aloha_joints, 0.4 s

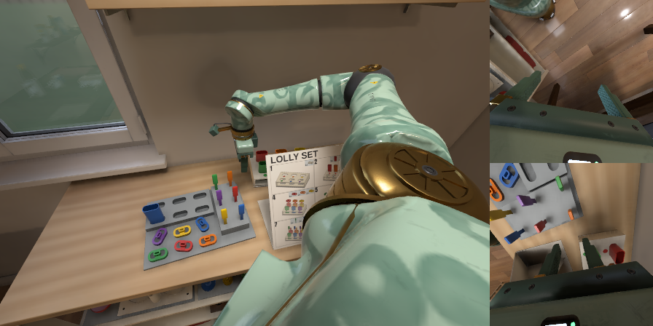R joints 102 81 -113 105 -120 88 -47, 395 -462 959, 1 -2 -100, 71 -70 2, 42. L joints 10 71 -37 105 83 -78 51, 323 430 799, 0 0 -100, 0 100 0, 110. Torso joints 374. Base. Head -54 43. Camera 102 -67 1416, 43 -60 -68, -81 -58 0
[0.167, 1.240, -0.649, 1.837, 1.443, -1.361, 0.886, 1.00, 1.772, 1.413, -1.969, 1.831, -2.096, 1.528, -0.814, 0.38, 0.374, 0.000, 0.000, 0.000, -0.946, 0.746]

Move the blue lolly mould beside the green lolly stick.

[0.166, 1.235, -0.650, 1.830, 1.440, -1.358, 0.881, 1.00, 1.723, 1.165, -1.921, 1.807, -2.071, 1.509, -0.642, 0.38, 0.375, 0.000, 0.000, 0.000, -0.945, 0.746]
